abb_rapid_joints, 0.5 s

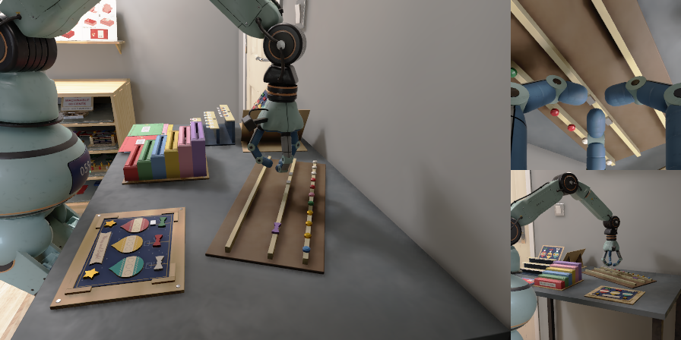R joints 23 43 79 4 51 -119, 522 -236 64, -2 0 -100, -6 100 0, 19, tips 0 -17 133, 15 9 132, -16 9 133. Torso joints 257. Base. Camera 349 -848 336, 18 90 -40, 98 -19 2
MoveAbsJ [23.3,42.8,78.7,3.9,51.5,-119.3], vmax, fine, tool0;
g_MoveTo 19.1;
Set_thumb [0.0,-17.2,132.8];
Set_index [14.6,9.4,132.3];
Set_middle [-15.5,9.1,133.2];
Set_torso [256.8];
Set_base [0.0,0.0,0.0];

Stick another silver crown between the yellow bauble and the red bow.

MoveAbsJ [21.2,46.4,71.5,4.0,53.9,-120.8], vmax, fine, tool0;
Set_thumb [0.0,-17.6,132.2];
Set_index [14.6,9.3,132.1];
Set_middle [-15.2,9.1,133.0];
Set_base [-0.2,-0.2,0.0];
